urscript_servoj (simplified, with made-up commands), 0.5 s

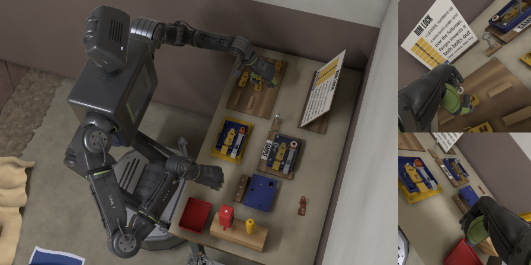R joints 50 49 -77 132 28 -73 59, 375 -105 91, 0 -1 -100, 91 41 -1, 0, tips 21 44 80, 18 47 124, 6 44 74, -10 40 66, -22 39 60. L joints -4 39 5 113 35 -71 9, 429 367 50, -1 1 -100, -100 2 1, 20, tips 17 -22 107, 17 -71 108, 7 -44 74, -9 -40 66, -22 -39 60. Torso joints 442. Base. Camera 669 -725 1755, -22 42 -88, 94 33 -7
right: servoj([0.8702, 0.8530, -1.3451, 2.3046, 0.4859, -1.2753, 1.0269])
right: rq_move(255)
right: set_thumb([0.021, 0.044, 0.080])
right: set_index([0.018, 0.047, 0.124])
right: set_middle([0.006, 0.044, 0.074])
right: set_ring([-0.010, 0.040, 0.066])
right: set_little([-0.022, 0.039, 0.060])
left: servoj([-0.0619, 0.6857, 0.0923, 1.9671, 0.6119, -1.2455, 0.1633])
left: rq_move(203)
left: set_thumb([0.017, -0.022, 0.107])
left: set_index([0.017, -0.071, 0.108])
left: set_middle([0.007, -0.044, 0.074])
left: set_ring([-0.009, -0.040, 0.066])
left: set_little([-0.022, -0.039, 0.060])
set_torso([0.442])
set_base([0.000, 0.000, 0.0000])

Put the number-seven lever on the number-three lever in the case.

right: set_index([0.018, 0.048, 0.125])
right: set_ring([-0.010, 0.040, 0.067])
left: servoj([-0.0334, 0.7786, 0.1743, 1.6501, 0.8321, -1.0490, -0.0942])
left: set_little([-0.021, -0.039, 0.060])
set_base([0.000, 0.000, -0.0002])
